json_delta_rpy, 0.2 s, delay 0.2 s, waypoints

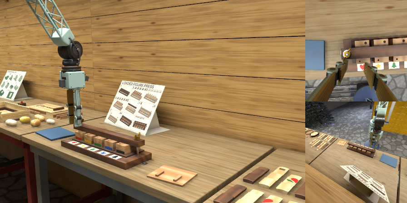R 780 166 969, 1 0 -100, -19 -98 0, 58. Base. Camera -4 -1063 1306, 73 66 -17, 67 -74 -1

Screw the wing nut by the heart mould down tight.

{"arm": {"position": {"x": 46.8, "y": 18.0, "z": -1.4}, "rotation": {"roll": 0.4, "pitch": 0.2, "yaw": 8.5}}, "base": {"forward": -0.1, "left": 0.3, "turn_left": 0.0}}
